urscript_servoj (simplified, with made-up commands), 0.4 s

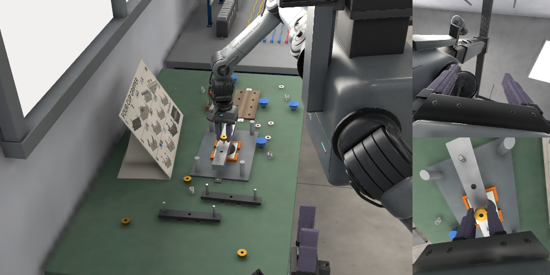R joints 40 92 -86 93 -44 0 -157, 251 -610 97, 0 0 -100, 92 -38 0, 27. L joints -42 8 16 132 7 95 24, 175 293 515, -10 -30 95, 20 93 32, 94. Torso joints 607. Base. Camera 378 992 1191, -3 -83 -56, -100 7 -4
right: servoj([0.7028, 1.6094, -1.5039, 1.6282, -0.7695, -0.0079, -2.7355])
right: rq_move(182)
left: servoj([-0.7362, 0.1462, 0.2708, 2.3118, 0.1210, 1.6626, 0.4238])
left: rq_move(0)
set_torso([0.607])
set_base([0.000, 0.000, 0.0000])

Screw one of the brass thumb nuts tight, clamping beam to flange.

right: servoj([0.6894, 1.5876, -1.5128, 1.6043, -0.7471, -0.0090, -2.7380])
right: rq_move(255)
